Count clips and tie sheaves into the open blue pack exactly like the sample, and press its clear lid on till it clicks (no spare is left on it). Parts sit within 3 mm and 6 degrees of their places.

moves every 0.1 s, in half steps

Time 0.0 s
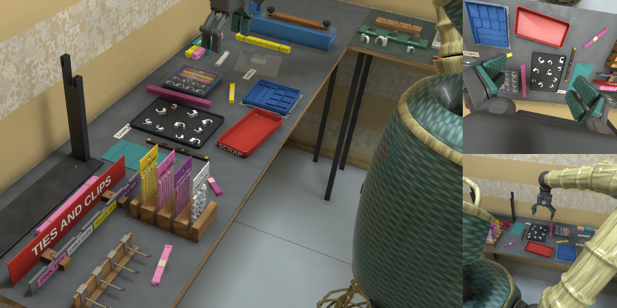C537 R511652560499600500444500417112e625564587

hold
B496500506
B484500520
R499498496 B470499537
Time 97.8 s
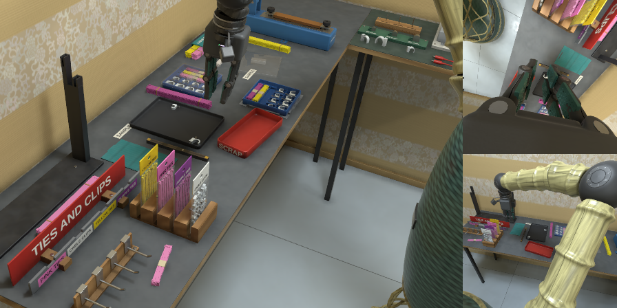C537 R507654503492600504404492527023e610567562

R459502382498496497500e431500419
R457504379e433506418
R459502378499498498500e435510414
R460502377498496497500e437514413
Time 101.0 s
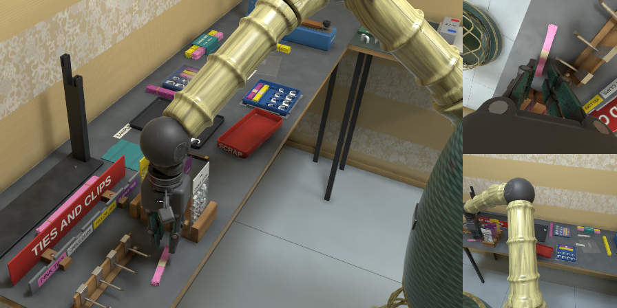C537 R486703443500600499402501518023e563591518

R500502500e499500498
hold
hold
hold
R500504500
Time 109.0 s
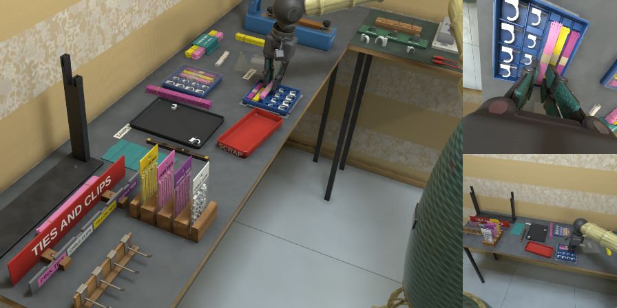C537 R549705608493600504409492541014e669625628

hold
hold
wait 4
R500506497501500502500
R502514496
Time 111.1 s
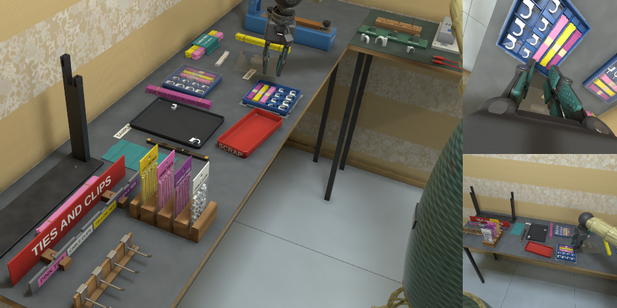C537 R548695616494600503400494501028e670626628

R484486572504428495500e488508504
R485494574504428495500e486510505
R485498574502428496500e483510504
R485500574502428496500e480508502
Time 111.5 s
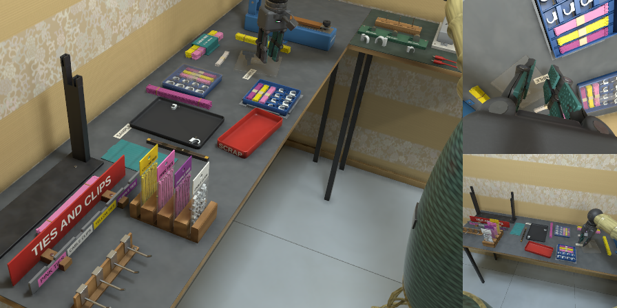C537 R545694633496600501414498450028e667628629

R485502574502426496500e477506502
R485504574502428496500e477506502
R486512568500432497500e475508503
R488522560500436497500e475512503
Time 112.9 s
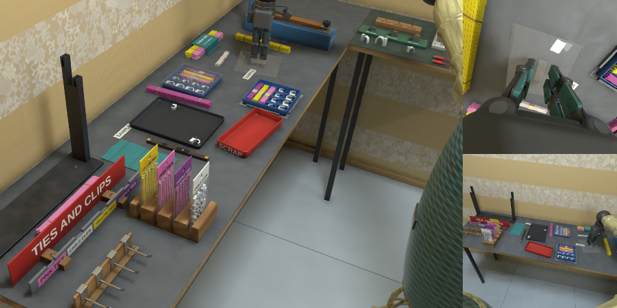C537 R541703653500600500480500402028e658632630

R499508498
R499510498
R500510497
R500510497
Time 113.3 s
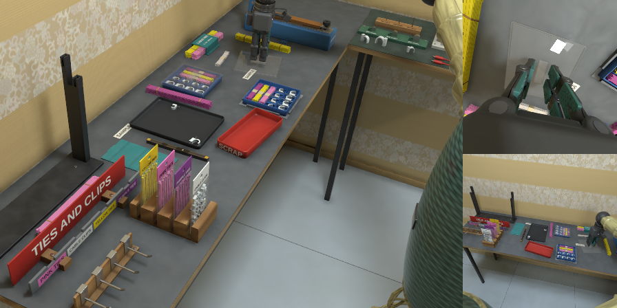C537 R541705653500600500480500402028e658632630

R499510498
R499510498
R499508498
R500508497
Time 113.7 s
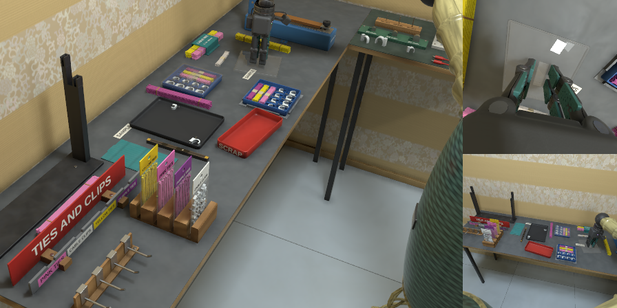C537 R541708653500600500480500402028e658633630

R500506497
hold
R500500500501500502486
hold
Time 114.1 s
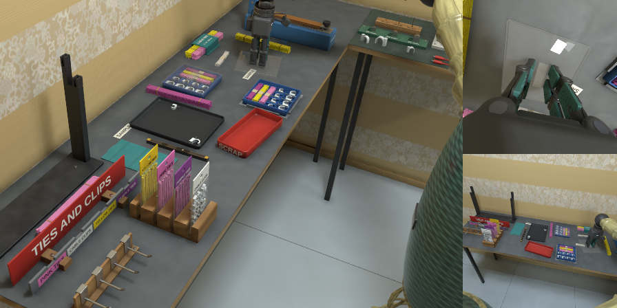C537 R541709653500600500480500402027e658633630

hold
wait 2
R500498497500500500495
hold
hold
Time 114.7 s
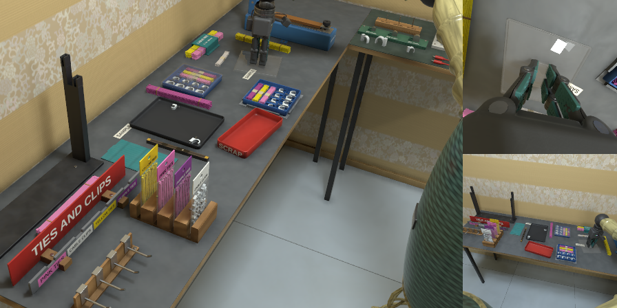C537 R541709653500600500480500402018e658633630

R499476498e500500500
R500452493e503490498
R505434469500504500500e512484496
R511430439502510499500
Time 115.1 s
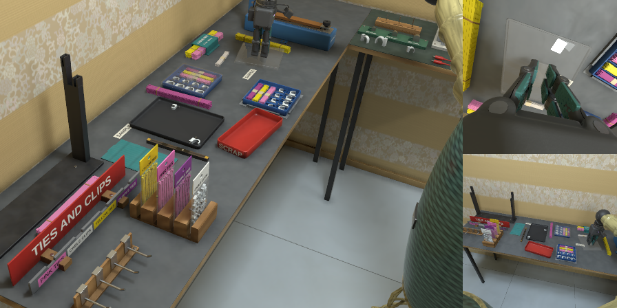C537 R542699649499600500478500402018e660631630

R515452406502512499500
R516478384499512498500
R521496376499512498500e519496499
R521500376499514498500e512498499
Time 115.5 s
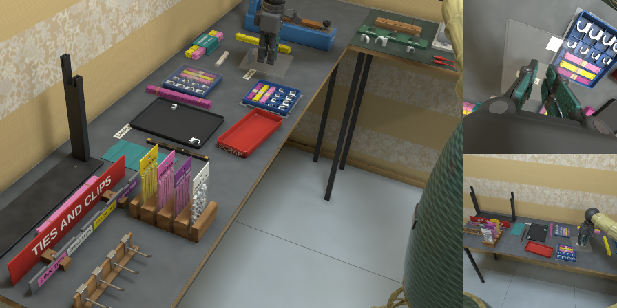C537 R545694624500600502469502405018e665628629

R520504379497514500500
R518508385497512500500
R514522408497510500500
R510532437499508498500
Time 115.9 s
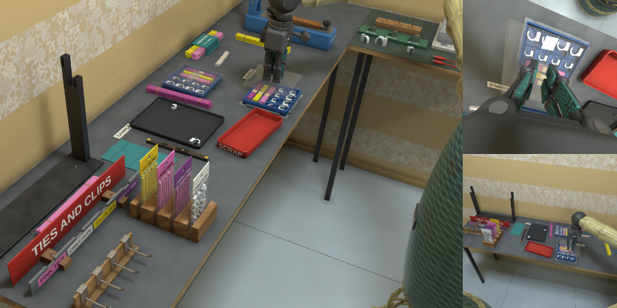C537 R548697602500600501461501408018e665625628

R506534467e492508503
R502526486498502501500
R501514494498502501500
hold
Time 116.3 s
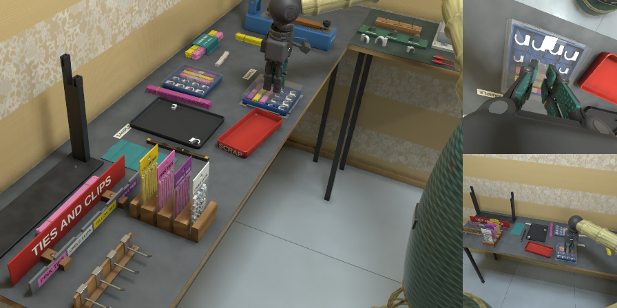C537 R549702599500600501459501409018e664627628

hold
hold
R500504500
R497506500
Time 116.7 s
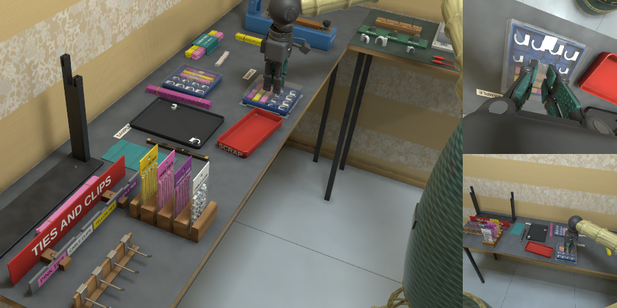C537 R549702599500600501459501409018e664627628

R499508498
R500506500500500503500
R500506500
R500506500
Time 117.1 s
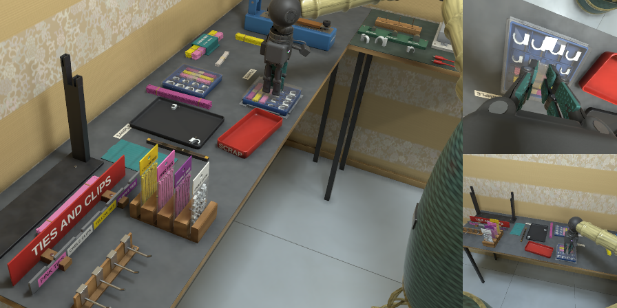C537 R549704600499600500459500409018e664628629

R500508497
R500506497
R499506498
R499510498
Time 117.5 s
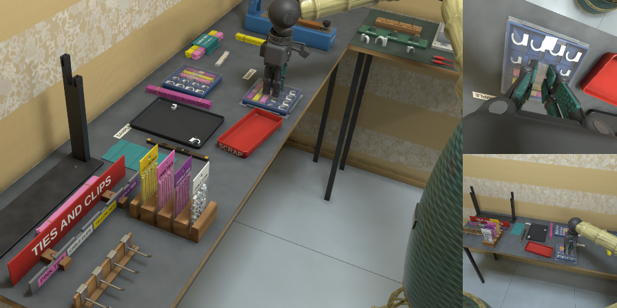C537 R549705599499600500459500409018e664628629

R499512498
R500516500
R500520500
R500522500
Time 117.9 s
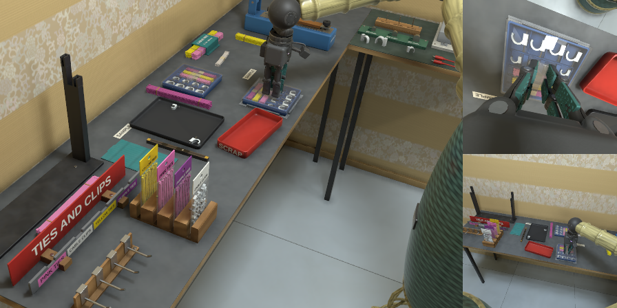C537 R549705599499600501459500409018e664628629

R500522500
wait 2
R500526500
R500530500
R500534500
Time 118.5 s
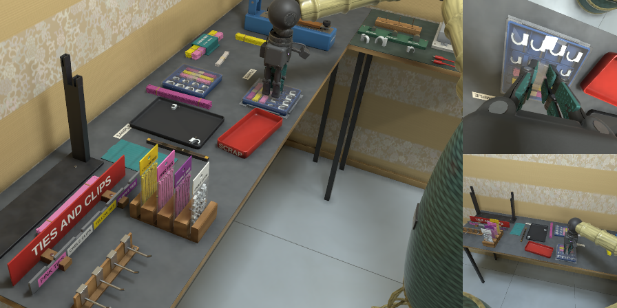C537 R549706599499600501459500409018e664628629

R502536499
R502540499
R500542500
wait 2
R502530499
R502518499
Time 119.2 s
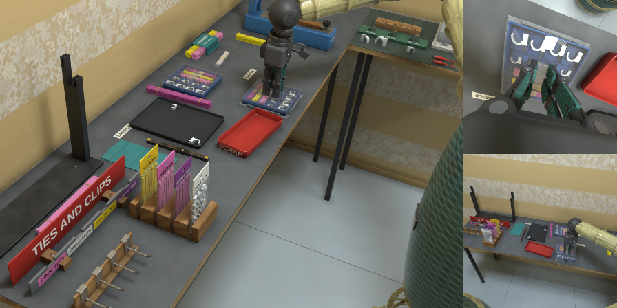C537 R549706599499600501459500409018e664628629

R502508499e500510503
R502498499
R499492498
R499490498
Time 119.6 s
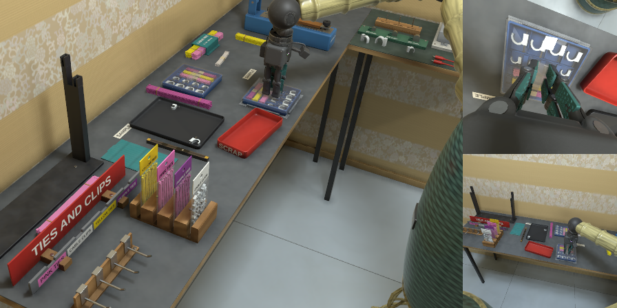C537 R549705599499600500459500409018e664628629

hold
hold
hold
R502502499
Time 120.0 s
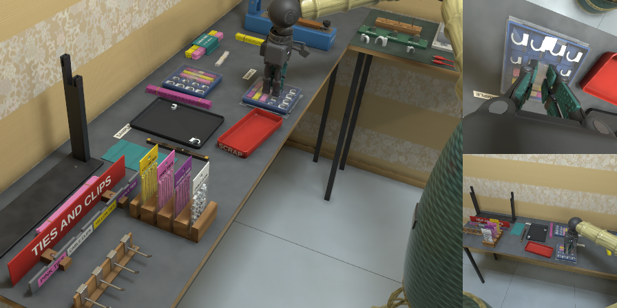C537 R549705600499600500459500409018e664628629

R500502497
R499504498
R499502498502500499512
hold
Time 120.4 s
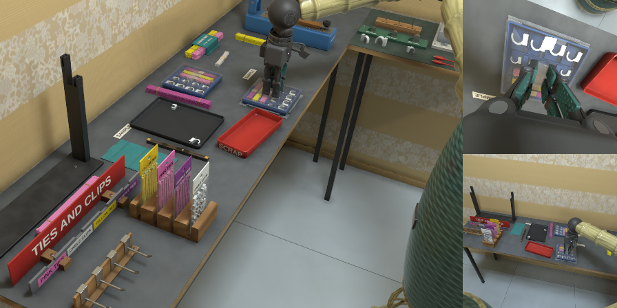C537 R549705599499600501459500409018e664628629

hold
hold
R500500500500500500518
R500490500
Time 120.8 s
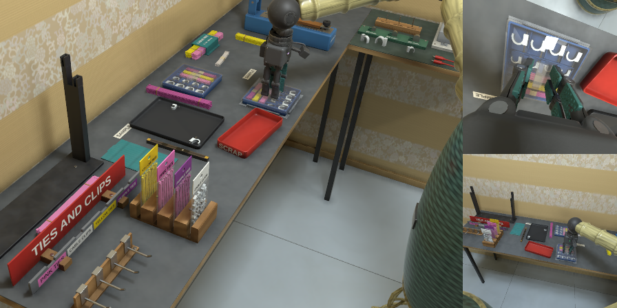C537 R549705599499600501459501409042e664628629

R502474499
R500448497
R499424498e508482494
R499406498e509478491
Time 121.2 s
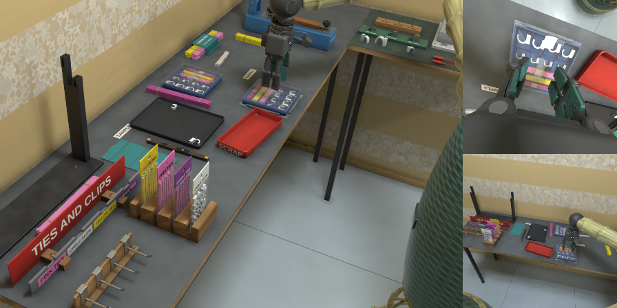C537 R549695599499600501459500409048e665625628

R500402500e506472488
R500408497
R500422497
R499444498
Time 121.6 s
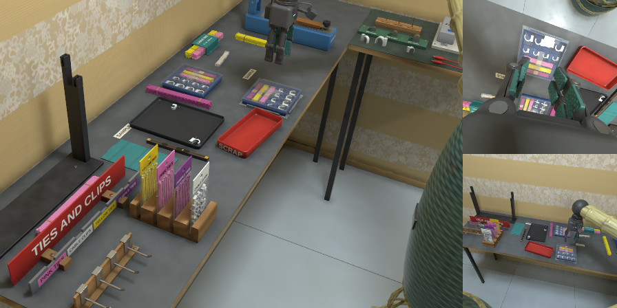C537 R549675599499600501459500409048e667619625

R500466500
R500486500
hold
hold
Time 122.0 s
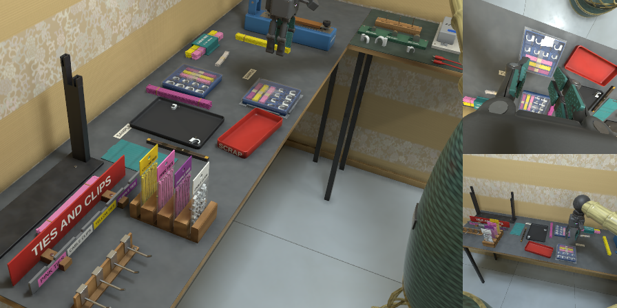C537 R549670599499600501459500409048e667617624

hold
hold
hold
hold
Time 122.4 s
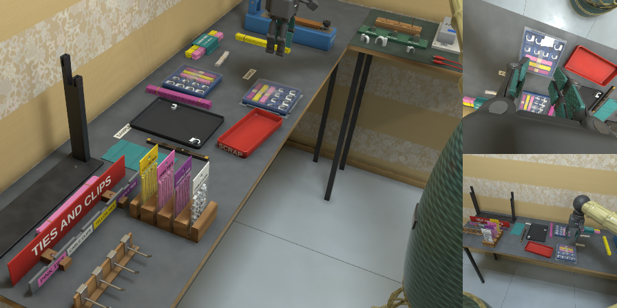C537 R549671599499600501459500409048e666617624

hold
hold
hold
hold
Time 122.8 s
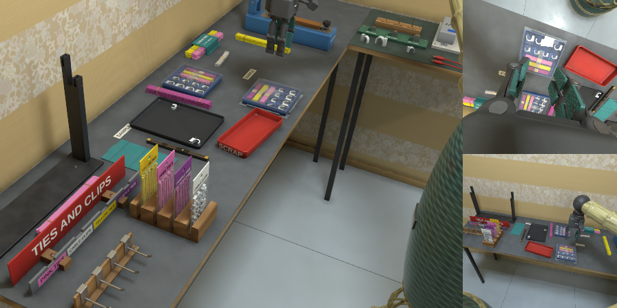C537 R549671599499600501459500409048e666617624

done
